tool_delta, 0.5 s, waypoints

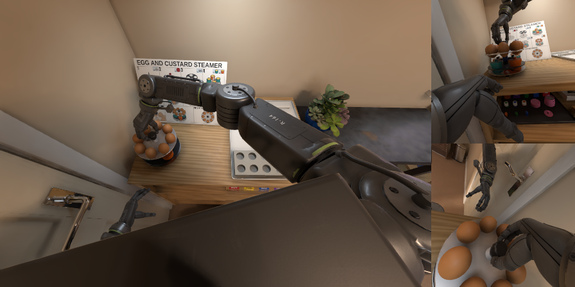R -261 494 323, 1 100 0, -68 1 -73, 28, tips 13 17 105, 20 57 105, 5 58 105, -8 33 56, -18 33 50. L -262 623 84, 48 77 41, 33 27 -90, 81, tips 13 10 103, 18 -89 104, 3 -90 105, -11 -90 102, -24 -88 86. Base. Head -15 60. Camera 631, 0 87 50, 100 0 0

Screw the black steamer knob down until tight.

R501498500501501613482t500517496i499491498m500492497r500500497l500500498 L500500500500500500500 B500500500
